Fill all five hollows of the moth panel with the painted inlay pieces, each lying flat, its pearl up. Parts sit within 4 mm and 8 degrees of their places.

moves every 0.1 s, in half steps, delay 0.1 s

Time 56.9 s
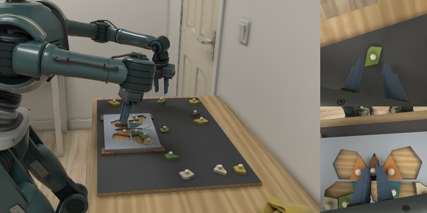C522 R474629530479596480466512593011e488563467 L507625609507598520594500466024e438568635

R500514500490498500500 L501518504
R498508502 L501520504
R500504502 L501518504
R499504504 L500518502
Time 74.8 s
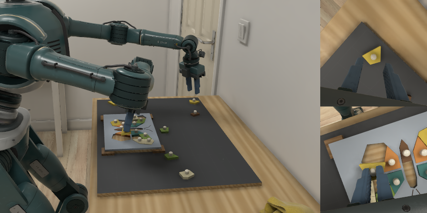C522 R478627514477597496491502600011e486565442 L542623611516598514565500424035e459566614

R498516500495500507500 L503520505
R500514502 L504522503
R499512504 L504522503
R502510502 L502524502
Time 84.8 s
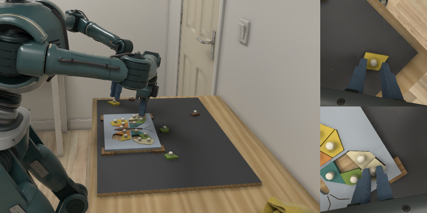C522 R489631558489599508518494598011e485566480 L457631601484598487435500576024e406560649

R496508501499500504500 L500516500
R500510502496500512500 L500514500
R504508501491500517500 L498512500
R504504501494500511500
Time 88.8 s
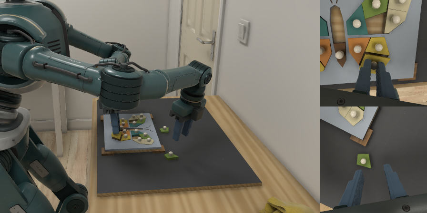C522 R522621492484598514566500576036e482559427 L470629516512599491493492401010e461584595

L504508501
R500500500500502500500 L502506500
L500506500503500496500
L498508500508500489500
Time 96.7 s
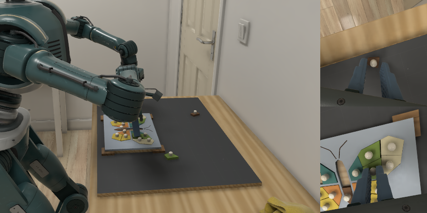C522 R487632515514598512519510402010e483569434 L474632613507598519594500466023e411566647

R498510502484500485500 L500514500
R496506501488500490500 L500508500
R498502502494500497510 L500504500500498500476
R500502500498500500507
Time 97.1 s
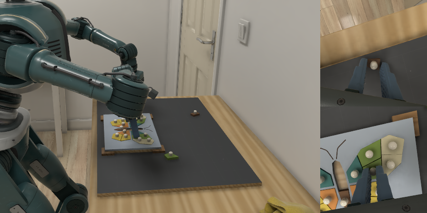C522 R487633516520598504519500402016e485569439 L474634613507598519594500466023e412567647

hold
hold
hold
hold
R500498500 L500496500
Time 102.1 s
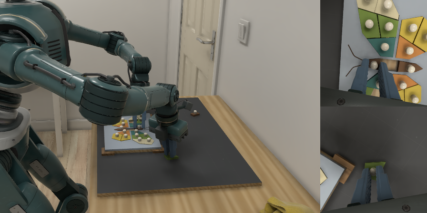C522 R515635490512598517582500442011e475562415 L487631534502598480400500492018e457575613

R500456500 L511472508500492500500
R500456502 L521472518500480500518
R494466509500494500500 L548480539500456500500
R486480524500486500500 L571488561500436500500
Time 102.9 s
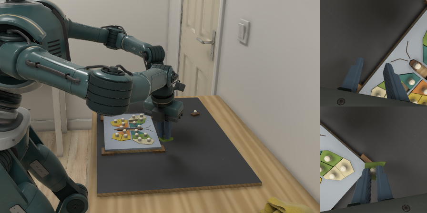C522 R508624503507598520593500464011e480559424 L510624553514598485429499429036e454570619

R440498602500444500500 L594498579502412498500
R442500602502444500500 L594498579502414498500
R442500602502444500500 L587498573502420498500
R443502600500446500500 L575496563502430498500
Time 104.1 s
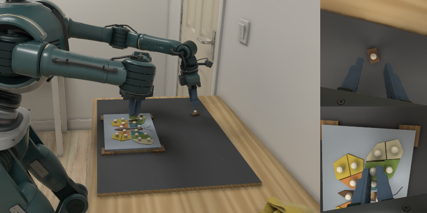C522 R482627547490598519589501545011e489563462 L539623578520598504518500402036e461568609

R500500500502500500500
R502506502510500504500 L500502500
R500510502517500507500 L502504500500500500488
R500512500519500509500 L504508501
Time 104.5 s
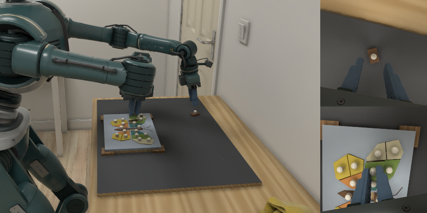C522 R482628547488597523589500545011e488566459 L539623578520598504518500402036e461568609

R502512500517500507500 L504512501
R502510500 L504514501
R500508500 L504514501
R500506498500500500500 L504512503
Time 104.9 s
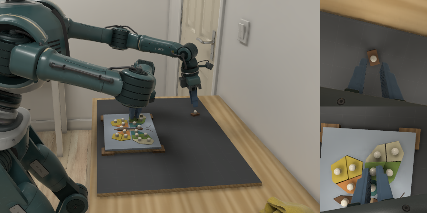C522 R482630547484593532589499546011e487569455 L540626578520598503518500402024e462569608

R502504498 L504512503
R503504496 L502514500
R501504496 L502514500
R501506496 L500514500
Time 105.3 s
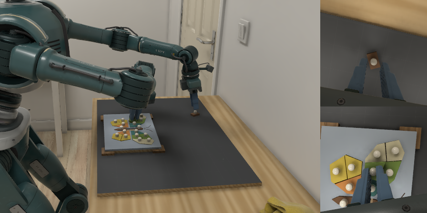C522 R483631547484593533589499546011e487570454 L541629578520598504518500402024e462571607

R501508496 L500514500
R502506498498500500500 L500514500
R500506500494500497500 L500512500
R500508502483500493500 L500512498
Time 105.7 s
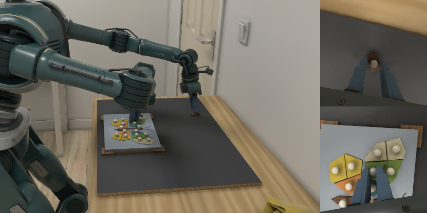C522 R483632547484593532589500546011e487570455 L541632579520598504518500402024e462572607

R499508504475500490500 L500510498
R499504504481500491500 L500506500
R500500502493500495510 L500502502500500500476
R500500500498500500507 L500500500
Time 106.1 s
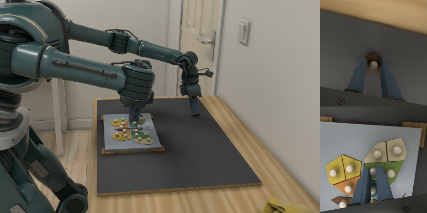C522 R482633547490598519589500546011e488567462 L541634578520598504518500402024e462572606

hold
hold
hold
hold
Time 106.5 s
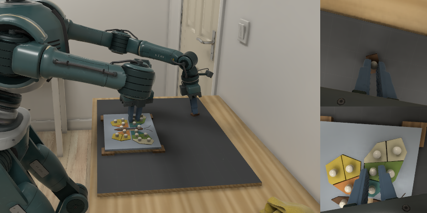C522 R482633547490598519589501546018e488567463 L541634578520598504518500402011e462572606

R498498500 L500498500
R498486500 L500486500
R501472496 L500474500500502500500
R504464487 L494466497500510500500
R509462469500500500518 L488466490500522500500
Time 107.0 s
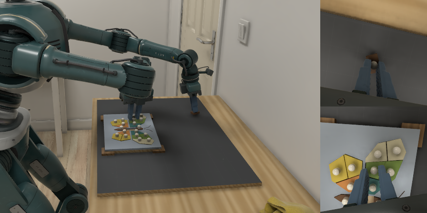C522 R482629547490598519589501546018e488564461 L541630578520598503517500401011e461570608

R515468436 L473474479500546500500
R523478400e494474400 L459484469500570500500
R528484379e483478382 L450492461500584502500
R530490371 L446498459500592502500
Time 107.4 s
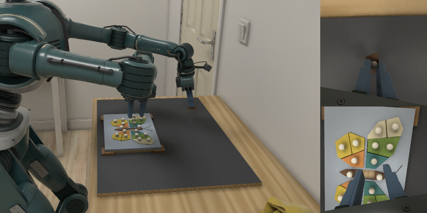C522 R486623530490598519589500545036e487559442 L534625573521598496477501403011e458569614

R530492369498500500500 L446502459498594502500
R532492369 L446502459498594502500
R532492369 L446500461500594502500
R530492369 L444500458500596502500
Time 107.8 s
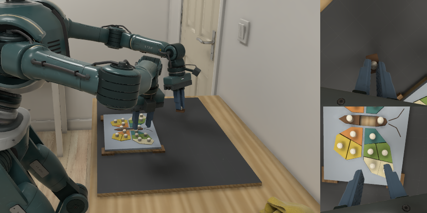C522 R493621502490598519589500545036e476557416 L522625564512598483419500441011e455570618

R530492369e431484413 L446498459498596500500
R532492371e430482423 L446500459498594500500
R530492379498500498500 L446500457500594502500
R526492393 L446500457500596502500
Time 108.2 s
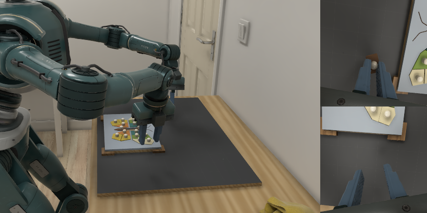C522 R500619473490598519589500545036e461554399 L510625555499598479400501508011e456570616

R518494428 L446498459500596500500
R510498463 L446500459498594500500
R502500486 L446500459500594502500
L446500457500594502500
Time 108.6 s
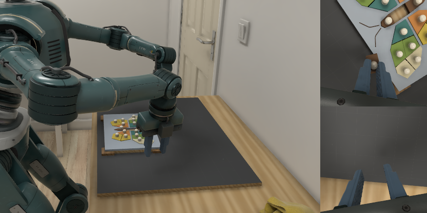C522 R503618459490598519589500545036e456554395 L499625546485598485430500572011e460570610

L446498457500594500500
L446498459498594500500
L450500461498588502500
L455504466500576502500
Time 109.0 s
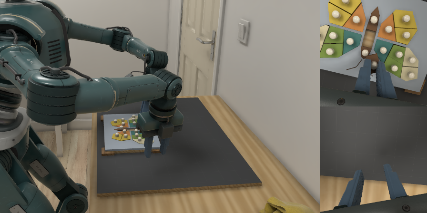C522 R503618459490598519589500545036e456554395 L487625536479598498494500600011e464569602

L469504477500552500500
L484502487500528500500
hold
L500500500500502500500
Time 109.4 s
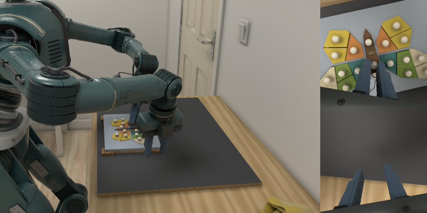C522 R503618459490598519589500545036e456554395 L481625532480598506528500596011e466569598

L500500500
hold
L500502500502500500500
L500508500512500502500
L498512500522500504500
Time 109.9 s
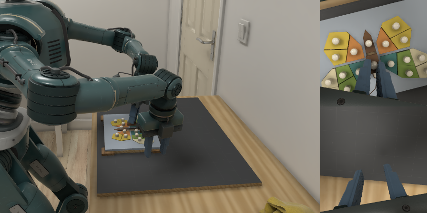C522 R503618459490598519589500545036e456554395 L481626532480598507528499596011e467569597

L498514500522500504500
L500514500518500501500
L500512500510500500500
L500508498504500501500
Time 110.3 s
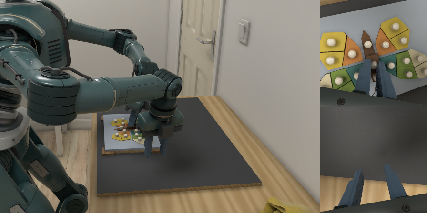C522 R503618459490598519589500545036e456554395 L481629532478595522528485595011e469569590

L500506498
L501506496
L498506498498500500500
L498506500494500499500
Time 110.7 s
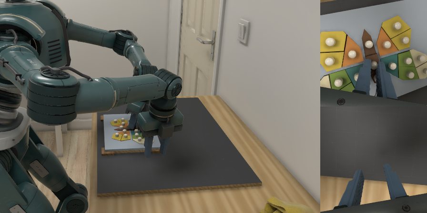C522 R503618459490598519589500545036e456554395 L481630531477595522528484595011e468570589

L500508502480500497500
L502508502468500495500
L500504502476500496500
L500502502492500499510
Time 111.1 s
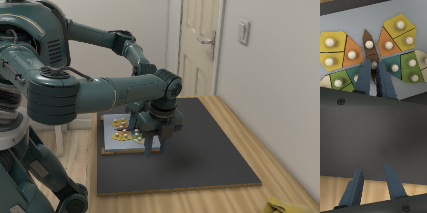C522 R503618459491598519589500545036e456554395 L481631532480598507528499596011e465572598

L500502500498500500507
L500502500500500500500
hold
hold
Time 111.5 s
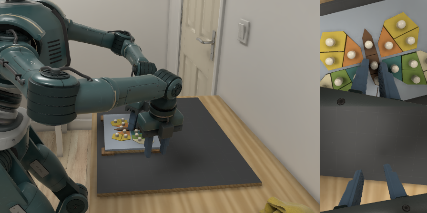C522 R503618459490598519589500545036e456554395 L481632532480598506528500596018e465572598

L500492500
L500482500
L500470498500500502500
L500458498501500504540
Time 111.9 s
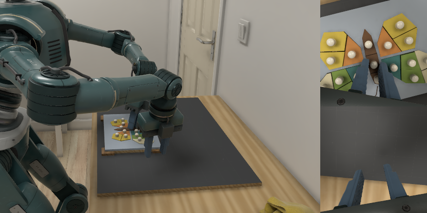C522 R503618459490598519589500545036e456554395 L481629532480598506528500596018e466570598

L503436496503500509540
L503420492504500513540
L504416490504500515540e518438477
L505422493504500513540e515424480
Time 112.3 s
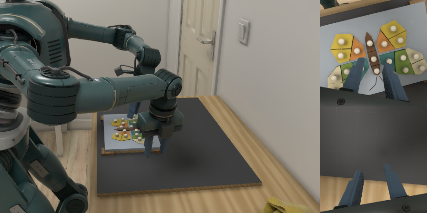C522 R503618459490598519589500545036e456554395 L481615530473596507528500596042e469561595

L505446495505500509540e509442485
Re500500500 L502472498503500507540e504466488
L500490500501500504540
L500498500500500500537
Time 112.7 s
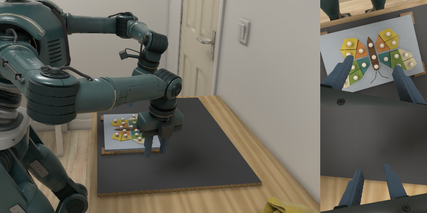C522 R503618459490598519589500545036e456554395 L482604530467594510528500596078e470552593

hold
hold
hold
hold
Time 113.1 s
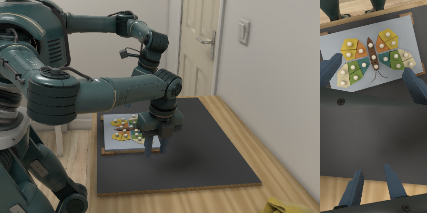C522 R503618459490598519589500545036e456554395 L482604529467594510528500596110e470552593

hold
hold
hold
hold
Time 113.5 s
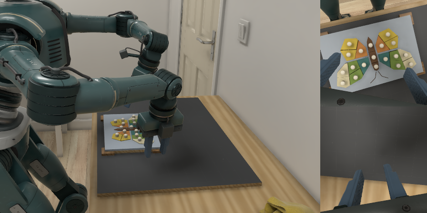C522 R503618459490598519589500545036e456554395 L482604529467594510528500596110e470552593

hold
hold
hold
hold
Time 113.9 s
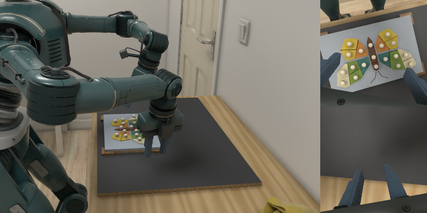C522 R503618459490598519589500545036e456554395 L482604529467594510528500596110e470552593

done
